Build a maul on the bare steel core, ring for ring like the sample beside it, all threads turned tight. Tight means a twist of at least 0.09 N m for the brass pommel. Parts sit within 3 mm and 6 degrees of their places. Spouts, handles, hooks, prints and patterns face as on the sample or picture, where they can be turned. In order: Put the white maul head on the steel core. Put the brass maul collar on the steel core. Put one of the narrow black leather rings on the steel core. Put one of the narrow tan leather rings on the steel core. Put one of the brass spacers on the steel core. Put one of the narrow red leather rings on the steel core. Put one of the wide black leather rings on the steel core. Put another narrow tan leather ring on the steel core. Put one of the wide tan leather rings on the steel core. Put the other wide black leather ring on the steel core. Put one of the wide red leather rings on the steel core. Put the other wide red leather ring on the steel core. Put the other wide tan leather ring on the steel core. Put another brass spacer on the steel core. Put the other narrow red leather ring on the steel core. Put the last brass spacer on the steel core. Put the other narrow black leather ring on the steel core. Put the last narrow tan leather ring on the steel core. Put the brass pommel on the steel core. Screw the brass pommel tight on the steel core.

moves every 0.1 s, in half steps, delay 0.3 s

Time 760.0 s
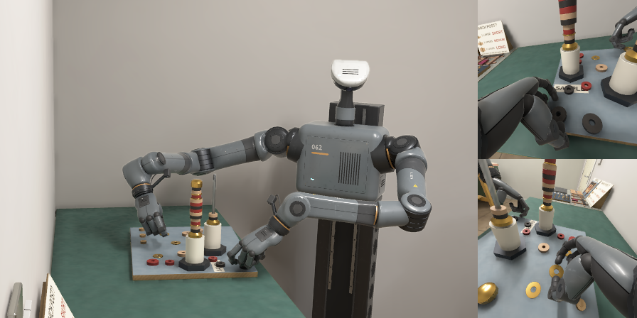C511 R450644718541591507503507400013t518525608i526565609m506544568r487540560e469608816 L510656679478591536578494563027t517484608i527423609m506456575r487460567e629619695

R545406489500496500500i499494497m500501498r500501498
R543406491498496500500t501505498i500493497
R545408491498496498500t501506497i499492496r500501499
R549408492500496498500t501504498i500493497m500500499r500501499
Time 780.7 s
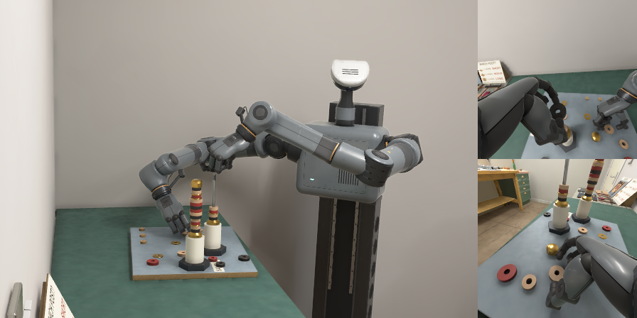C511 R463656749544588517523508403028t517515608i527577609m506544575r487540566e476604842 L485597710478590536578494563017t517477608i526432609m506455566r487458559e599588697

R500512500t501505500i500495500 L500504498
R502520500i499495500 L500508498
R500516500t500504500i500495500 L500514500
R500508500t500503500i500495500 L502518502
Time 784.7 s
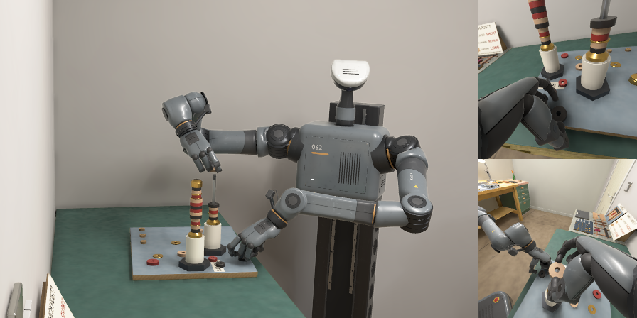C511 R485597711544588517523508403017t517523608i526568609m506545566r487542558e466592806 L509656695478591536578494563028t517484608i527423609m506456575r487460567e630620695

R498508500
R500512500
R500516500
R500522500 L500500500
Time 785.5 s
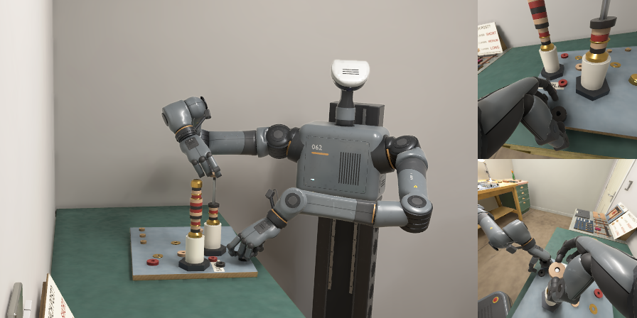C511 R485603710545588517523507403017t517523608i526568609m506545566r487542558e466594808 L509656695478591536578494563028t517484608i527423609m506456575r487460567e630620695

R500564500e503516514
R500548500e501506510
R500528500e502508506
R500512500e500502500
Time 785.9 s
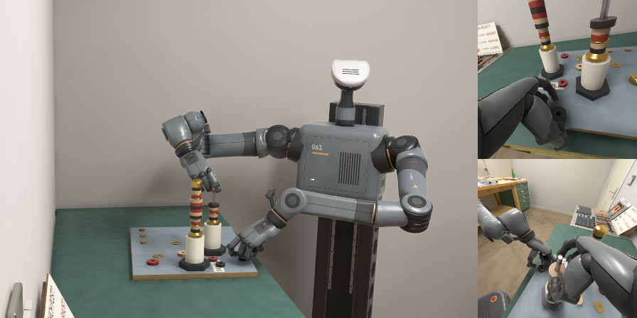C511 R485616711545588517523507403017t517523608i526568609m506545566r487542558e467598811 L509656695478591536578494563028t517484608i527423609m506456575r487460567e630619695

hold
hold
hold
R502500500i500496499 L500512500t501496500i500503500
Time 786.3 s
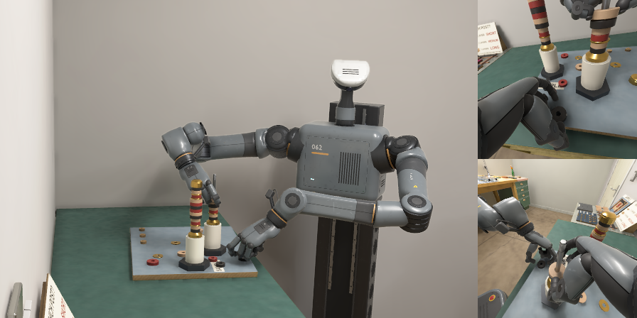C511 R485621710544588517523508403017t517523608i526568609m506545566r487542558e467598812 L509656695478591536578494563028t517484608i527423609m506456575r487460567e630620695

R502502500t500501500i500499500 L500522500t500494500i499505500
R500500500t500499500i500501500 L500520500
R498496500t500498500i500501500 Li500505500
R484486497500498500500t500498500i500501500 Li499505500
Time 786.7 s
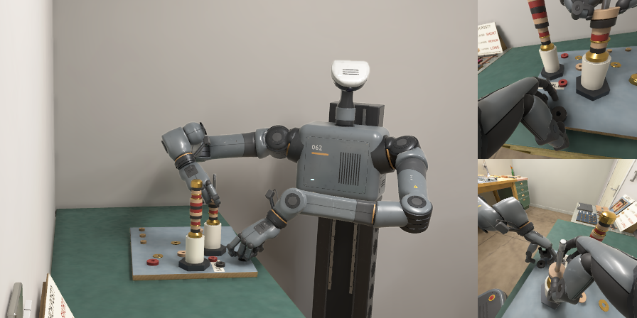C511 R485621710544588517523507403017t517523608i526568610m506545566r487542558e467598812 L509658695478591536578494563026t517483608i527425609m506456575r487460567e630621696

R470476498500496500500t500497500i500502500 L500502500t500498500i499505500
R457474513500492500500t500495500i501506500m500500501r500500501 L500502500t500499500i500503500
R449478532498488500500t500495500i501507499m500499505r500499505 Lt501499499i500502499r500500499
R455496561498482500500m500500506r500498506 Lt501496498i500504497m500500497r500500497
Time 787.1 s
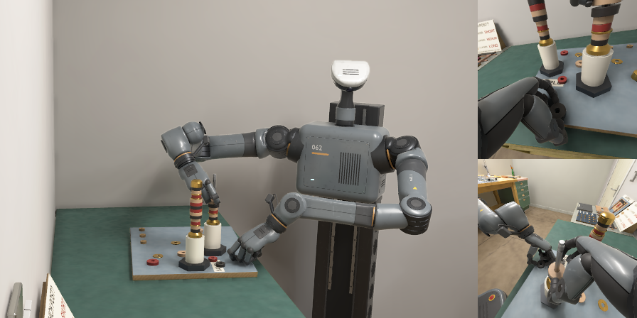C511 R482618710544588518524507403020t517521608i526570610m506545566r487542558e466598810 L509659695478591536578494563018t517479608i526431609m506456575r487460567e630621696

R468516584498478500500m500500506r500498506 Lt501494498i500507497
R489538591500474500500m500500505r500499504 Lt500494498m500500497r500500497
R509556591502472500500 Lt500495499i500506499m500500497r500500497
R522568584502470500500 Lt500498500i500504499m500500497r500500497
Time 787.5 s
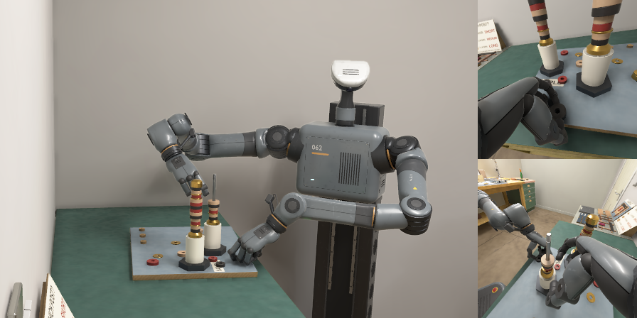C511 R473617720542588521534506406028t517516608i527576609m506544571r487541563e467596816 L509659695478591536578494563017t518478607i526432608m506456573r487459565e630621696

R528574578502470500500r500500501 Lm500500497r500500497
R532576575504472500500 Lm500500497r500500497
R532574575504472500500 Lm500500497r500499498
R532574575502472500500
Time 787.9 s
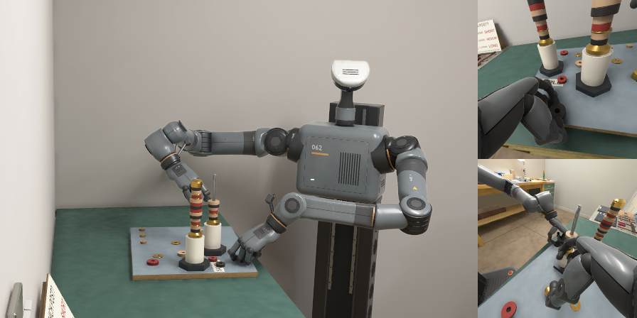C511 R475629739537588529553506415028t517516608i527577609m506544574r487540566e470597829 L509659695478591536578494563016t517477608i526432609m506456569r487459561e630621696

R531572573500474500500e519508544
R524566558500478500500e514506529
R515558537502484500500
R509534517
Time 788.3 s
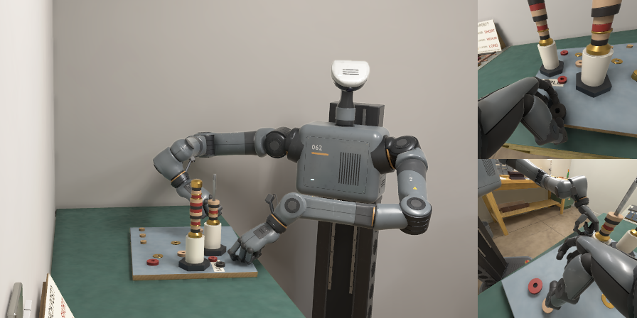C511 R482646756529588537569508428028t517516608i527577609m506544574r487540567e474599839 L509659695478591536578494563016t517477608i526432609m506456566r487459559e630621696

R504510504500498500500
R500500500 Lt500497499i500505498r500499499
Lt500498499m500500499
R500502500t500503499i500497500
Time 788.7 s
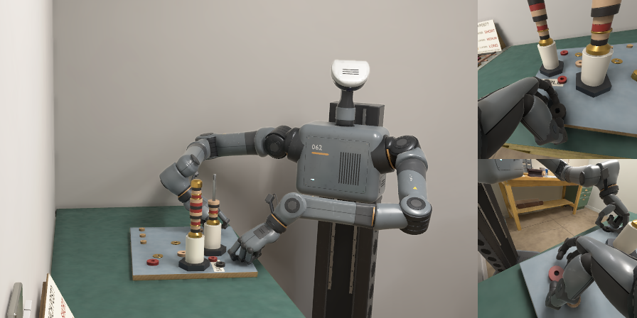C511 R485656763526588540576508435028t517516608i527577609m506544574r487540567e475601841 L509659695478591536578494563016t517477608i526432609m506456566r487459559e630621696

R500512500t500506499i499495500 Li500504499
R500522500 Lt500497499i500505498
R500518500t500504500i499495500 Lt500498499
R500508500i499495500
Ri499495500 Lt500497499
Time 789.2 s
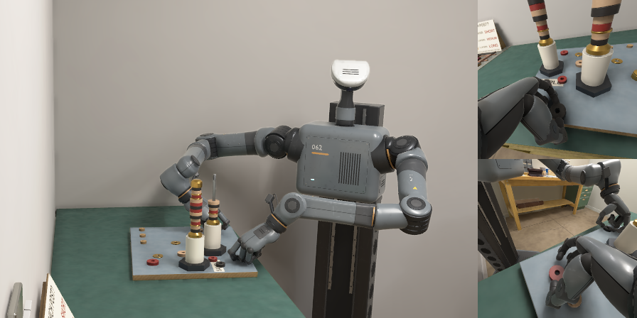C511 R485658763525588540576508435022t517520607i526573609m506544574r487540567e475602841 L509659695478591536578494563016t517477608i526432609m506456565r487458558e630621696

Rt500502500i500498500 Lt500498499i500504499
Rt500500499i500498499
Rt501503499i500496498m500500497r500500497
Rt500501499i500497498 Lm500500501
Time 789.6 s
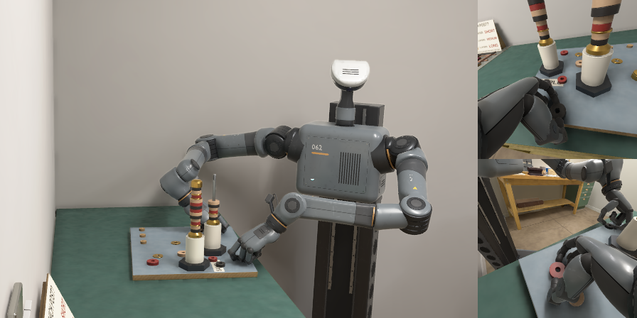C511 R485659763525588540576508435018t517522608i526568609m506544574r487540567e475602841 L509659695478591536578494563016t517477608i526432609m506456565r487458558e630621696

R500498498t500502500i500498499m500500497r500500497
R500480496500502500500t500501500m500500497r500500497
R499460490502506500500t500503500i500496500m500500497r500500497
R500436474502512500500m500500497r500500497 Li500505498
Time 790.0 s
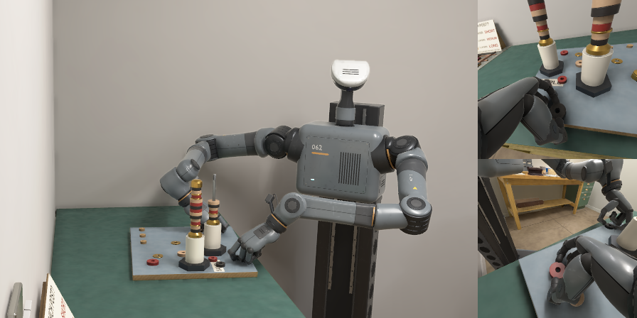C511 R485659763525588540576508435017t517522607i526568608m506544572r487540564e475602841 L509659695478591536578494563016t517477608i526432609m506456566r487458558e630621696

R499418456502518500500m500500497 Lr500500501
R500412444502522500500m500500497r500501498e486468477
R501410438502524500500i500496498
R501408438502524500500r500501499
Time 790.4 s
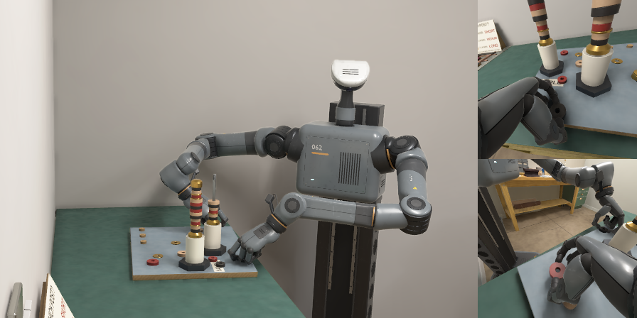C511 R485649759528588539571509430017t517523608i526568609m506544568r487540561e474599839 L509659695478591536578494563016t517477608i526432609m506456566r487458558e630621696

R501406440502524500500t501504498i500495498m500500499r500501499
R500404444502524500500m500500499r500501498e488464469 Le500502500
R500404448500526500500t501505498i500494498m500501498e490464471
R500404446498526500500t501502499i500496499e494470473 Lt499498499
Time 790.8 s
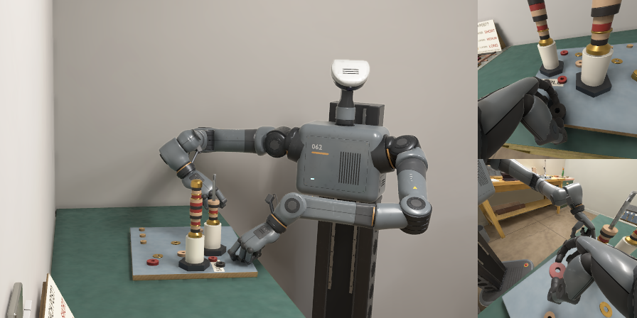C511 R485629745534587535558510419017t517523608i526568609m506544566r487541559e470591832 L509659695478591536578494563016t517477608i526432609m506456566r487458559e630621696

R500408444496528500500e492470467 Lm500500499r500500499
R499416434496530500500i500495498m500500501
R500426424496530500500r500500501 Lt500497499i500506498
R500452418498528500500t500503499 Lt501499499i500505498
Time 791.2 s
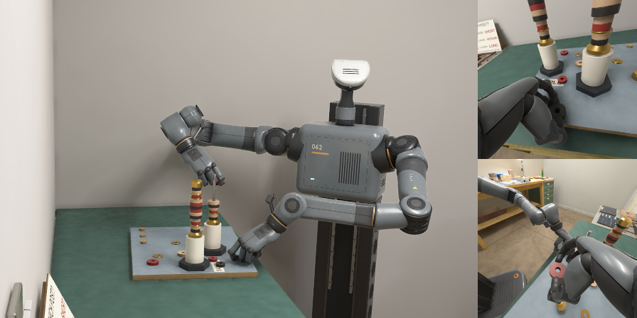C511 R485607733540587528541510409017t517523608i526568609m506545564r487542557e468584825 L509659695478591536578494563016t517477607i526432609m506456566r487458559e630621696

R502480422498526500500t500504499i499494498m500500499r500501500
R502508444498520500500t500505498i499493497r500501499
R500524472498512502500t501506498i499492497
R499522492t501507498r500500499
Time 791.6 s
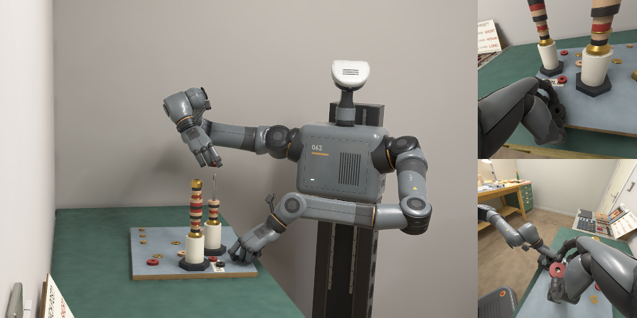C511 R485594717545588517520509402017t517523608i526568609m506545565r487542558e466585812 L509659695478591536578494563016t517477607i526432609m506456565r487458558e630621696

Rt501504499i499494498m500500499
Rt501502499i500496499 Lt500498500m500500501
Rm500500501r500500501
R502500500
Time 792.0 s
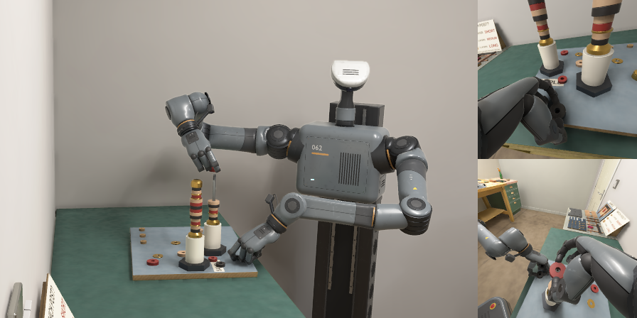C511 R485597711546588513513508401016t516523608i526568609m506545564r486543557e466587811 L509659695478591536578494563016t517477607i526432609m506456565r487458558e630621696

R502504500m500499502r500499501
R502508500
R500512500 Lt500497499i500506498m500500499
R500516500 Lt500496499m500499498r500500499
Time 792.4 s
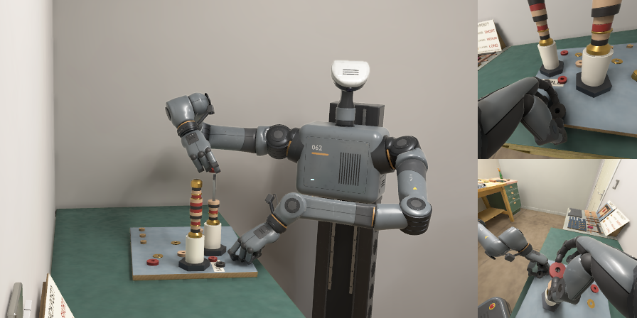C511 R485597711546588513513508401017t517523608i526568610m506545564r486543558e466587812 L509659695478591536578494563016t517477608i526432609m506456566r487458558e630621696

R500520500 Lt500497499
R500526500 Lt500498499i500505498
R500542500
R500558500 Lm500501501r500500501
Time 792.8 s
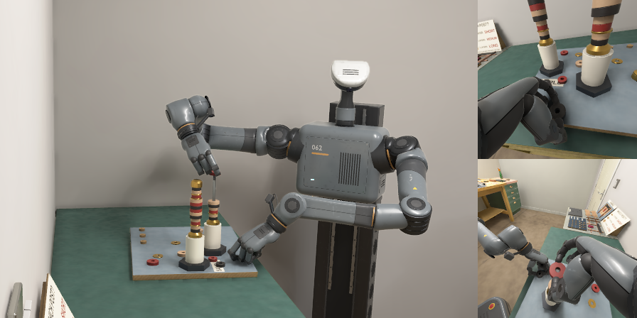C511 R485600711546588513513508401016t517523608i526568610m506544565r487542558e466588812 L509659695478591536578494563016t517477608i526432609m506455565r487458558e630621696

R500562500
R500558500
R500542500e501506510
R502526500
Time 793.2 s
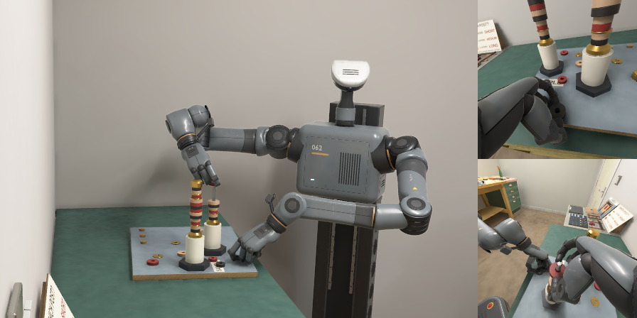C511 R485611711546588513513508401016t517523608i526568610m506544565r487542558e466591815 L509659695478591536578494563016t517477608i526432609m506455565r487458557e630621696

hold
R500504500
hold
Lt500497499i500506498
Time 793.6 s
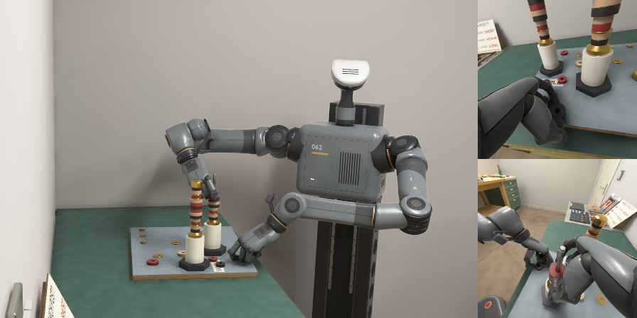C511 R485619711546588513513508401016t517523608i526568610m506544565r487542558e467592816 L509659695478591536578494563016t517477608i526432609m506456565r487458558e630621696

Rt501501499i500496498 L500498500t500496499i499507497m500499499r500500499
R500500500i500499500 L500484500t500497499i500506498
Rt500499500i500501500 L496464502t500499499i500505498
Rt500498500i500501500 L489440507m500500501
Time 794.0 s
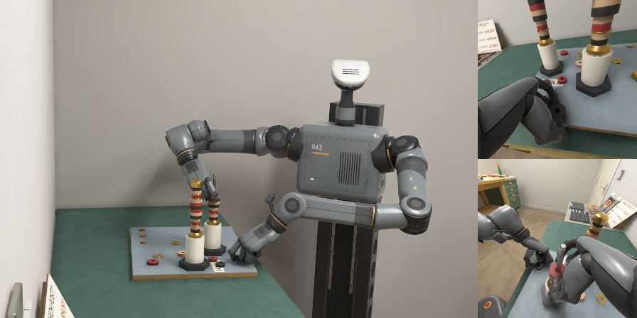C511 R485619711545588513513508401016t517523608i526568609m506544565r487542558e467592816 L509659695478591536578494563016t516477608i526432609m506455565r487458558e630621696

R498496500i500502500 L483422513r500500501
R484488495t500497500i500502500 L475412516
R467482489t500494500i501506500m500500502r500500501 L471408518e461454487
R447488480498500504500i501506499m500500505r500499505 L469406518e461448489
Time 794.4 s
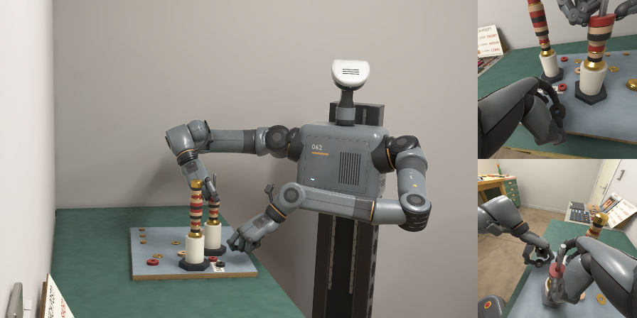C511 R485619711545588513513508401019t517522608i526570610m506544565r487542558e466592816 L507647697478591536578494563017t516477608i526432609m506455565r487458557e628617694

R434502473497500508500m500500506r500498506 L471406518
R428528464495500510500m500500506r500499506 L475404514
R429554456495500512500m500500505r500500504 L479404508
R432568449495500514500r500500503 L480402504
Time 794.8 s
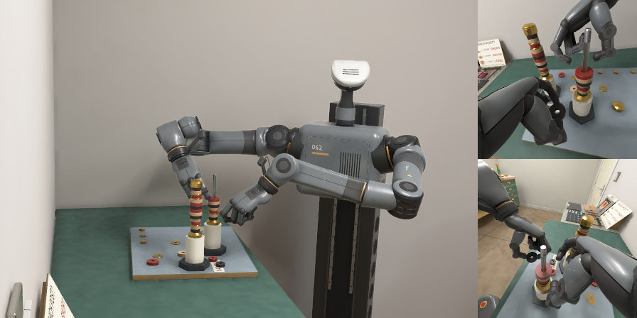C511 R474617707543589512513507401028t517516608i527576609m506544570r487541562e466594810 L501627701478591536578494563017t516477608i526432609m506455565r487458558e619606692

R434570443497500516500 L478404504
R440574441495500516500 L469410514
R446576444495500516500 L460422525
R448580444495502518500 L458450531
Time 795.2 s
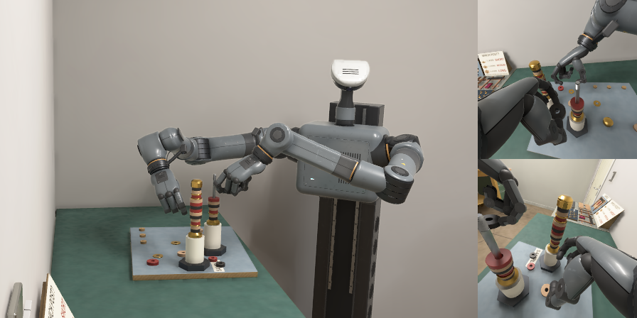C511 R458630696535593510512506401028t517516608i527577609m506544574r487540566e467600797 L496606702478590536578494563017t516477608i526432609m506455565r487458558e611595692

R452580444495502518500 L460478531
R465574455495502516500 L472506520
R478562470495502512500 L487520509e494502504
R491536485 L498518504
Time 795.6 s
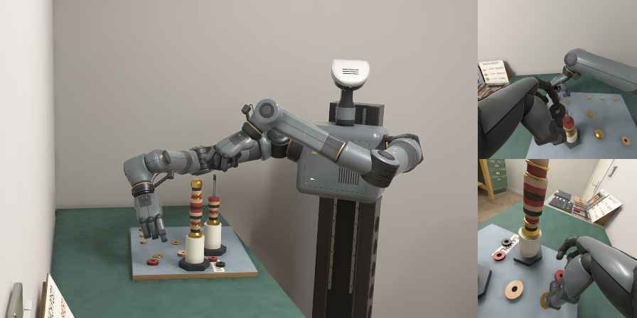C511 R446647684525597507511504401028t517516608i527577609m506544574r487540567e472605782 L487594709478590537578494563017t516477608i526432609m506455565r487458558e601587697

R498510496498500504500
hold
hold
R500512500t500503500i500497500 L498504500
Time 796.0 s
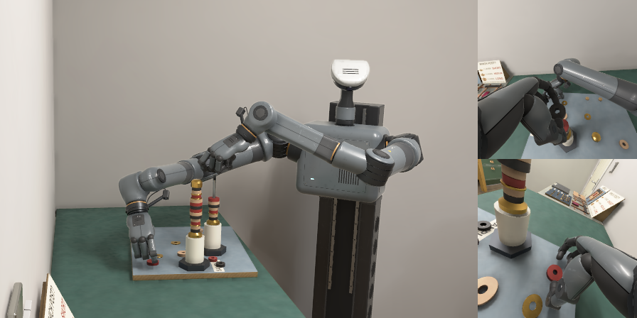C511 R443656680520598505511503401028t517516608i527577609m506544574r487540567e474608778 L485597710478590536578494563017t516477608i526432609m506455565r487458558e600588697

R500524498t500505500i499495500 L498510500
R500520500 L500514500
R500508500t500504500i499495500 L500514502
Ri499495500 L500518502t502498500
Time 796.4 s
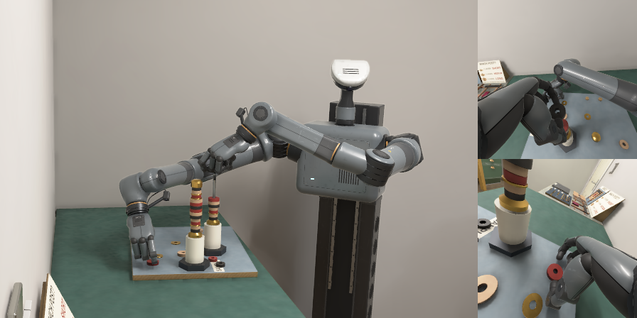C511 R443658680519598504511502401025t517518608i526574609m506544574r487540567e475609777 L485598710478590536578494563017t516477608i526432609m506455565r487458558e600588697

Rt500502500 L502524500
Rt500502500i499495500 L502536500
Rt500500499i500499499 L500548500
Rt501503499i500496498m500500498r500500498 L500554500
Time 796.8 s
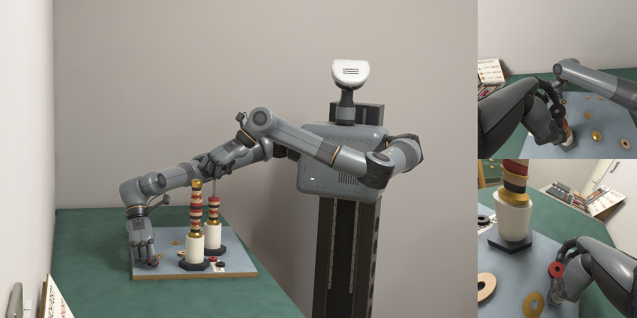C511 R443659680519598504511502401019t517521608i526569609m506544574r487540567e475609777 L485602710478590536578494563017t517477608i526432609m506455565r487458558e600591697

Rt501506498i500494497m500500497r500500497 L500552500
L500538500
Rt500507499i499492498m500500497r500500497 L500522502
Rm500500497r500500497 L500510502
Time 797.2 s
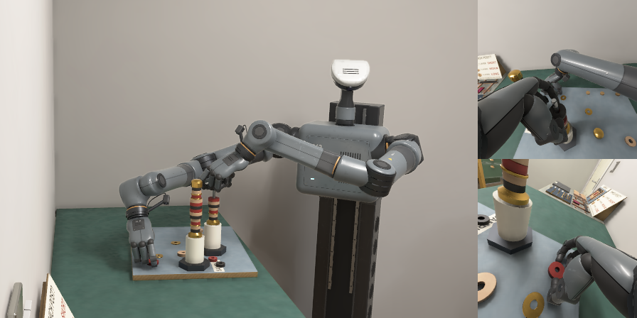C511 R443659680519598504511502401017t517523607i526568608m506544572r487540564e475609777 L485615710478590536578494563017t518477608i526432609m506455565r487458558e602597697

Rm500500497
Rt501507498m500500497r500500497 L500500500
hold
R500498500m500500497r500501497 Lt500498499i500503499
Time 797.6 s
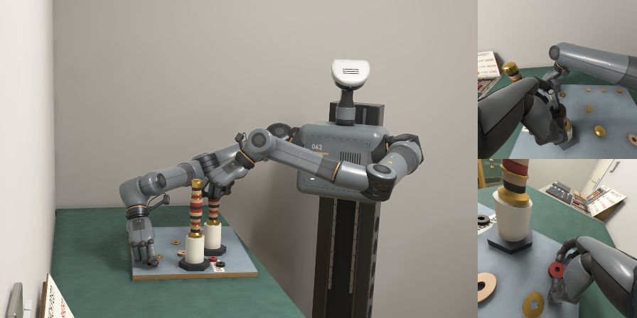C511 R443659680519598504511502401016t516523608i526567609m506544569r487540561e475609777 L485617710478590536578494563017t518477608i526432609m506455565r487458558e602598697

R502484502 Lt500499500i500501500
R506466506500498500500t502506498m500500497r500501498 L500500500t500501500i500499500
R513442513500496500500e482478525 Lt500502500i500499500
R520424524502494498500 L502496498t500502500i500498500
